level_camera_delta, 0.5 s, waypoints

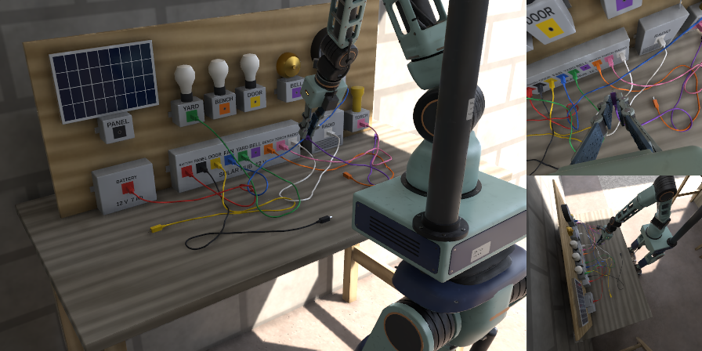R 105 521 1385, -23 87 44, 89 0 46, 11. Base. Camera 684, -1 43 90, 100 3 0

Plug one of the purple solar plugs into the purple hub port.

R396509547500490500489 B500500500
